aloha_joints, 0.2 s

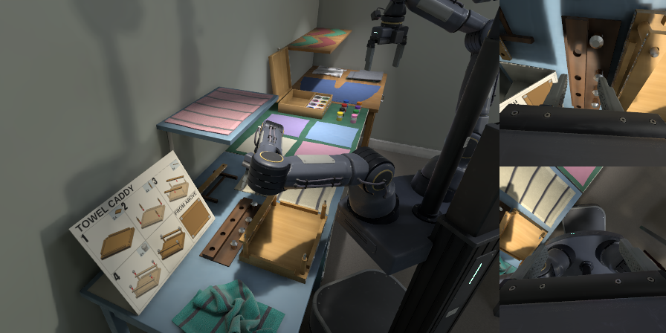R joints -38 20 24 65 -19 114 56, 309 -6 517, 0 0 -100, 0 -100 0, 110. L joints 90 58 88 118 -97 96 -21, 325 472 117, -6 36 -93, -75 -63 -20, 46. Torso joints 502. Base. Camera -512 814 794, 78 -32 -54, -38 -93 0
[1.564, 1.008, 1.539, 2.058, -1.698, 1.675, -0.362, 0.42, -0.660, 0.342, 0.413, 1.140, -0.327, 1.983, 0.986, 1.00, 0.502, 0.000, 0.000, 0.000]

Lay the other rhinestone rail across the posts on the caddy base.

[1.496, 1.065, 1.455, 1.998, -1.813, 1.631, -0.360, 0.42, -0.658, 0.342, 0.413, 1.146, -0.326, 1.978, 0.986, 1.00, 0.503, 0.000, 0.000, 0.000]
